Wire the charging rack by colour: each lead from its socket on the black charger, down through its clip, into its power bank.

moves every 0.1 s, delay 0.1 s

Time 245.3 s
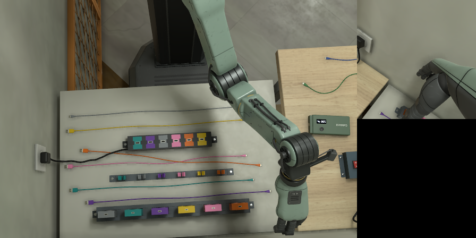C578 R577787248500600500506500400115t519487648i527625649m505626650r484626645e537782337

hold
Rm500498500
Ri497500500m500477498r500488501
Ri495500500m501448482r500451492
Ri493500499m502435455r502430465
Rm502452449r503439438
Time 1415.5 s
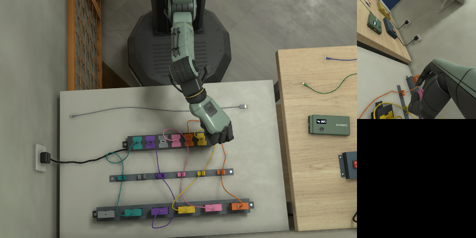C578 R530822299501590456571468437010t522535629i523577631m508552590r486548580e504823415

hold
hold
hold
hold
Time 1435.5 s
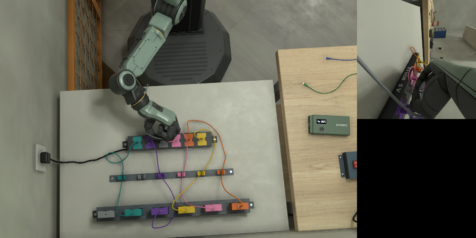C578 R488843300502564423600495498002t522540630i525568632m508554577r486551569e493823416

hold
R500501500
R500502500500499500500
R500502500500498499500
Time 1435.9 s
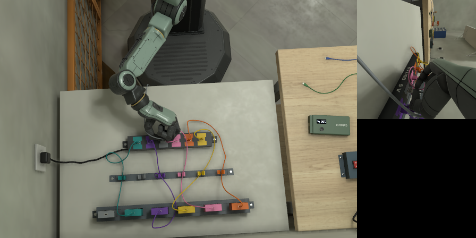C578 R488844300503564423600495499002t522540630i525568632m508554577r486551569e493823416

R500502500
R500502500
R500502500
hold
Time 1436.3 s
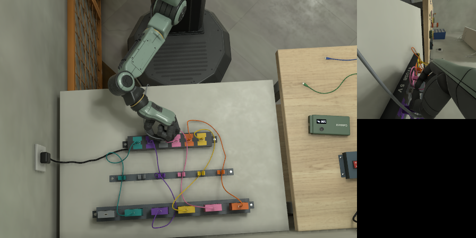C578 R488845300504564423600494500002t522540630i525568632m508554577r486551569e493823416

R500501500
hold
hold
R500501500500500498500
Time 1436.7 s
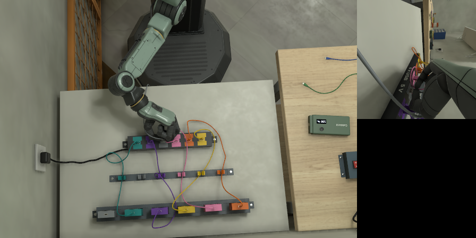C578 R488845300504564423600494500002t522540629i525568632m508554577r486551569e493823416

R499501499500500495500
R498501499500500495500
Rt501507497i501493496
R501501500500500504500m500500499r500500499
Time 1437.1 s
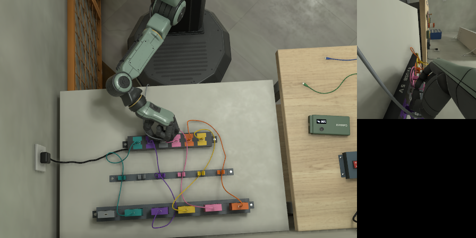C578 R487845300508564423599488500002t522540629i525568632m508554577r486551569e492823415

R503501500500500510500
R503502500500500510500
Rt501506498i501494497
R499501500500500498500t501507497i501493496
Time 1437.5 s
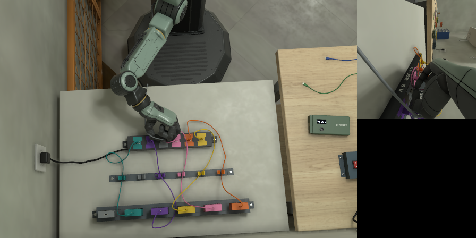C578 R488845300500564423600500500002t522540629i525568632m508554576r486551568e494823416

R498501500500500494500t501508497i501492496
Rt501509496
Rt501510496i502490495
Rt501511495i502489494
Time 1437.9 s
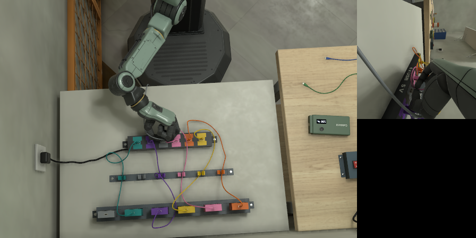C578 R488845300503564423600495500002t522540630i524568632m508554576r486551568e493823416

hold
Rt502511495
R500501499500500499500
R499501500500500497500
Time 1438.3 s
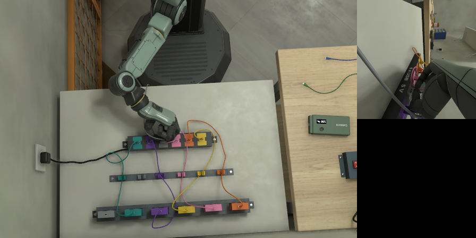C578 R488845300504564423600494500002t522540630i524568632m508554576r486551568e493823416

R498501500500500495500
R498501499501500495500
hold
R501502500500500504500
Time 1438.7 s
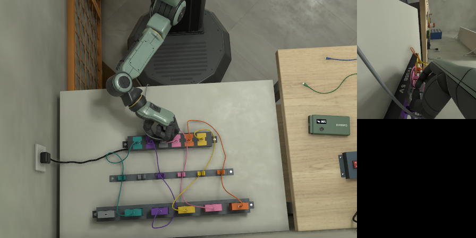C578 R487845300507564424599488500002t522540630i524568632m508554576r486551568e492823415

R502502500499500510500
R502502500499500509500
R502502500500500505500
R500502500500500499500i502490494
